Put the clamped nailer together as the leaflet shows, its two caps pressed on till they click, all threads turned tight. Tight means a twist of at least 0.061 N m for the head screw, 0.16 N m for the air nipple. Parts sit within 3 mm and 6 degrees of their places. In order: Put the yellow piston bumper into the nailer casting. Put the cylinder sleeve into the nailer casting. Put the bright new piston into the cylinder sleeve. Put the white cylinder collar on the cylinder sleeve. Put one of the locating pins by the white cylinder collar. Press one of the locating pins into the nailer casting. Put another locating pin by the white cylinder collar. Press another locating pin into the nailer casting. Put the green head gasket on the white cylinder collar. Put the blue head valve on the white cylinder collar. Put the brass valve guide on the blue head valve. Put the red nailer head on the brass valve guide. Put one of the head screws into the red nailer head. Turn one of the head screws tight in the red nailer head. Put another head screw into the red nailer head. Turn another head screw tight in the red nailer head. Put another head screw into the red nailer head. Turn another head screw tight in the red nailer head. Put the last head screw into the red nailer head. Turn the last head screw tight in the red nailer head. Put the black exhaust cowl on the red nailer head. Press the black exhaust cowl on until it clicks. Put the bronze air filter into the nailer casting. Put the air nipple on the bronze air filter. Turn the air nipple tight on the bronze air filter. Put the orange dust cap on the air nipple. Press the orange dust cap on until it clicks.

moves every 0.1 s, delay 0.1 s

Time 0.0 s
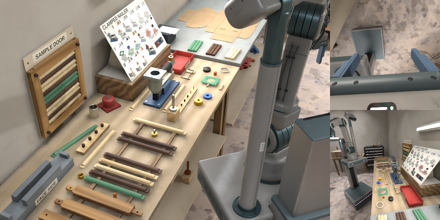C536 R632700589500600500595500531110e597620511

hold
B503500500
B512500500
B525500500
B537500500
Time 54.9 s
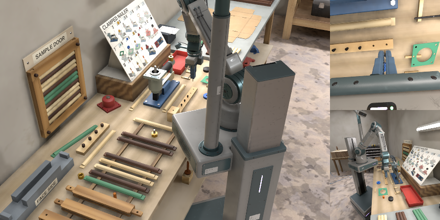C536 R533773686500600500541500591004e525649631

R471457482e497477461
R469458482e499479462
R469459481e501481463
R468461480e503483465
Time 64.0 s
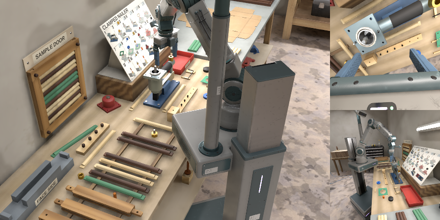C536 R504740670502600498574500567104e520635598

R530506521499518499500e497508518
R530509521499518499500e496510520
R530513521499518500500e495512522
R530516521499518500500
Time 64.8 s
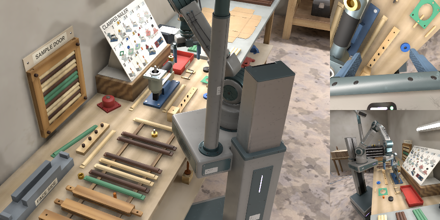C536 R528751687501600494597500523104e517645616

R530525521500518500500e499522531
R530525521499518500500
R530525522499518500500
R530525522499519500500
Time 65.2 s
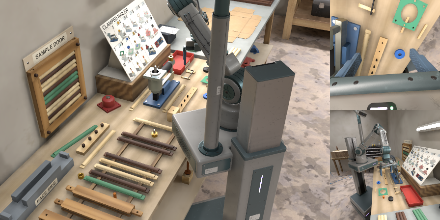C536 R540762696500600492600500497104e517654629

R529525521499519500500
R529526521499518500500
R529529521500517500500e512530530
R528532520500517500500e513532529
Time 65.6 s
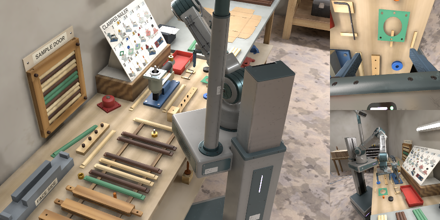C536 R552773705497600491595500470104e522665643

R520533514500512500500e511528523
R511529508500507501500e508522516
R504517503e503512508
Re501504503
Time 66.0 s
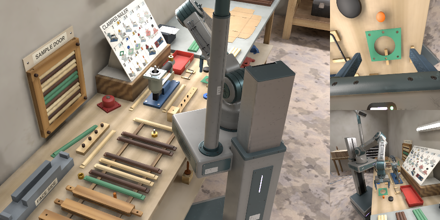C536 R560786710495599491590500456104e526676653

R500500500
hold
hold
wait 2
R500499500
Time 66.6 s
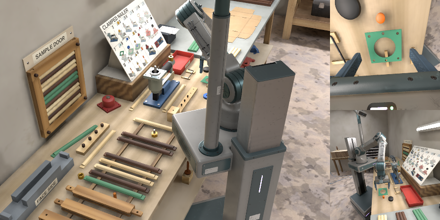C536 R560786711495599491590500456104e526677654

hold
hold
hold
R500510499
R499520499500499500494
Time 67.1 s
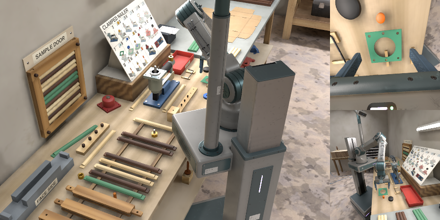C536 R560786711495600491590500456104e526677654

R499522500
R499518500500499500500
R500510500
hold
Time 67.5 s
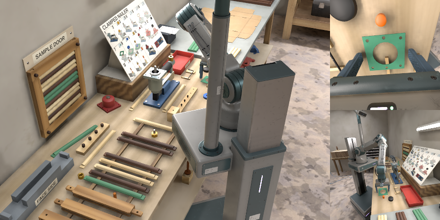C536 R559794710495599491590500457098e527682656

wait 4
R500500499500500500484
hold
R500500500
hold
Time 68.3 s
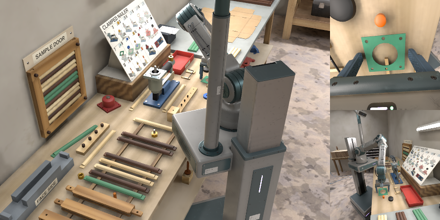C536 R559795710495599491590500457098e527682656

hold
hold
hold
hold
R500485500500500500497
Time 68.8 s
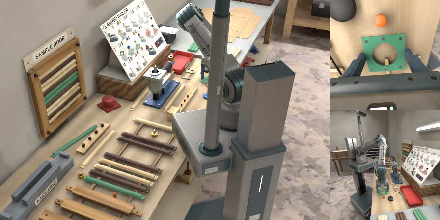C536 R559795710495599491590500457084e527682656

R499469499
R494456495e492473483
R486454490
R476456485501499499500
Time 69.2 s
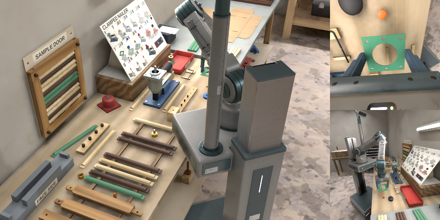C536 R558781709495600491590500457083e526675652

R469460480
R464464477501499499500
R462467476e480475461
R461469475501500499500e481477459
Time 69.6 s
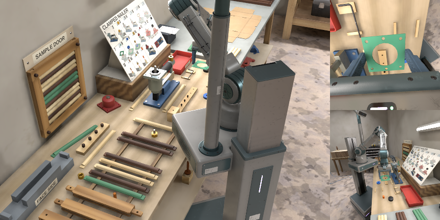C536 R544765701497600493591500458083e519661638

R461469475501500499500e484478458
R461469475e487478459
R461471475501499500500e490480459
R459473474501499499500
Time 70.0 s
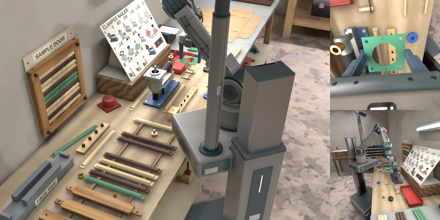C536 R528752690498600495591500458083e512652621

R458475473501500499500
R457479473502500499500
R456484472e492492462
R454491470501499499500e490497464
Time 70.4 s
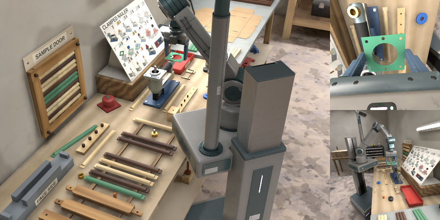C536 R510742678499600498591500459083e509645603

R454497471501499499500e489500468
R457507472501499500500e488504473
R463516476501500500500
R477522485501500500500
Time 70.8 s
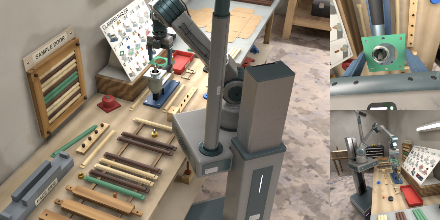C536 R492743666500600499592500460083e504645590

R491522495
R500514501
hold
R501500500
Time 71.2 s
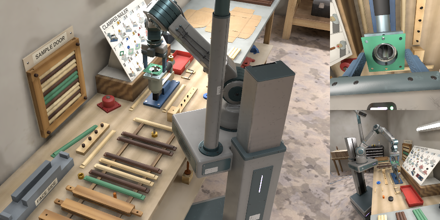C536 R488750664500600500592500460083e500648588

hold
hold
hold
R500501501
R500503501
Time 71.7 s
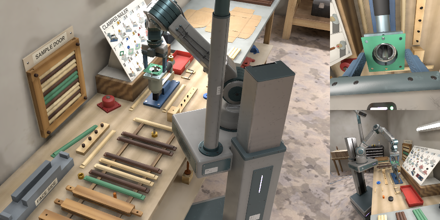C536 R488750664500600500592500460083e500648588

R500503501
R501503500
hold
R500502500
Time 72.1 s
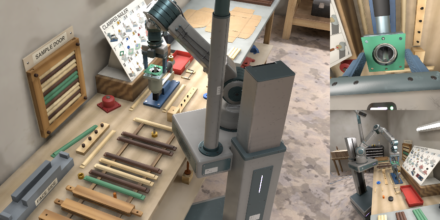C536 R488751664500600500591500460083e500649589

R500502500
R500502500
hold
R500501500
hold
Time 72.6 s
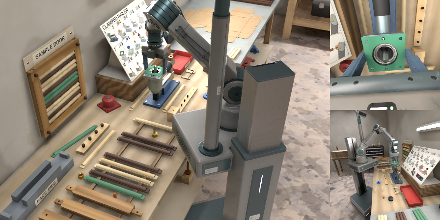C536 R488752664500600500592500460083e500649589

hold
hold
hold
R500505500
R501508500
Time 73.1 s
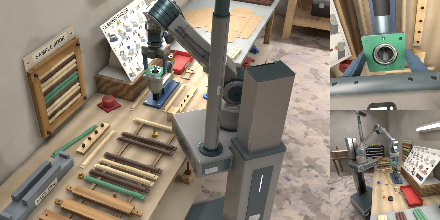C536 R488752664500600500592500460083e500649589

R501507500
hold
hold
R500500500500500500511
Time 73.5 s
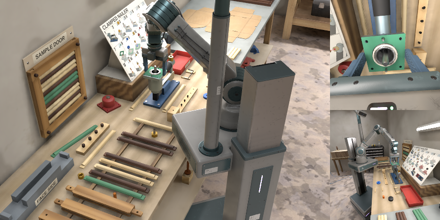C536 R488754664500600500591500460083e499650590

hold
hold
hold
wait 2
R501490500
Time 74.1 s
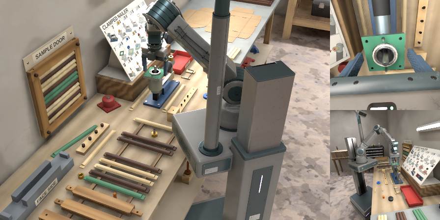C536 R488754664500600500591500460094e499650590

R502480501500499500488
R511476502500493500500e512487496
R520479502500486500490e516484499
R526482503500482500500e521482502
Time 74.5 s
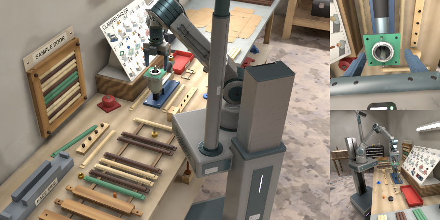C536 R491747664500600500594500466073e502647589

R528485504500481500492e522483505
R529491503500481500500
R528495503500481499500
R528499503500481499500
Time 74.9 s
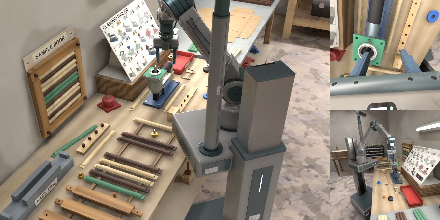C536 R503742666500600500600500493065e511639590

R528501504500481500500
R528505504500481500500
R528508503500481500497
R528512503500481499500
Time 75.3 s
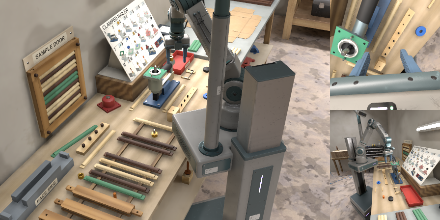C536 R514743667500600500598500521065e519635594

R528515503500481500500e508500516
R528520504500481500500e506502519
R528524504500481500500
R528526504500481500500
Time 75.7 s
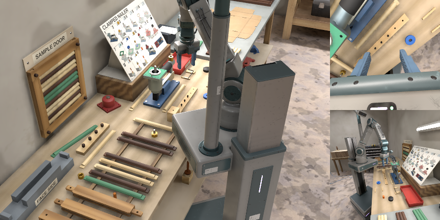C536 R526750669500600500588500547062e523634601

R528527503500481500500
R528528503500481500500
R528528503500481499500
R528529503500481500500
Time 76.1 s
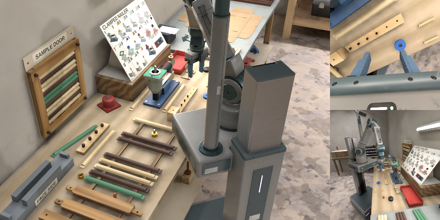C536 R538762670500600500572500569062e527636612

R528530503500481500500
R529533504500481500500
R527535504500482500500e518517536
R520535502500486500500e516518533
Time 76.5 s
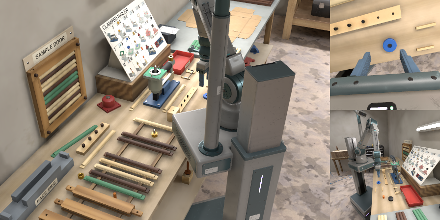C536 R550775672500600499551500586062e534641626

R512531501501491500500e513517527
R505519500e508510516
R502507500500499500500e503504506
hold
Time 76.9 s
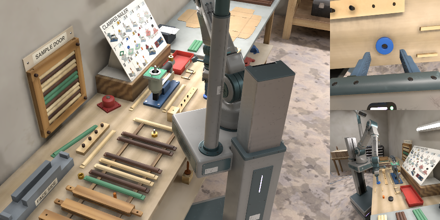C536 R554786673500600500541500591062e539648638

hold
R497509501
R494519502500500500496
R495522502
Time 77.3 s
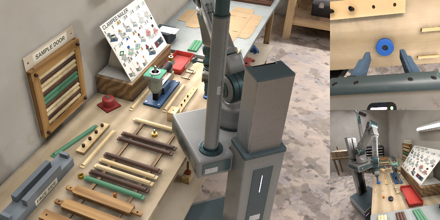C536 R553788673500600500541500591061e540649639

R497517501
R500510500
hold
hold
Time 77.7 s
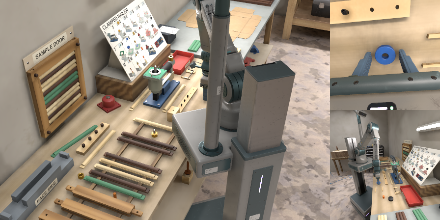C536 R552795673500600500541500591058e540654644

hold
R500499500500500500494
hold
R500500500500500500494
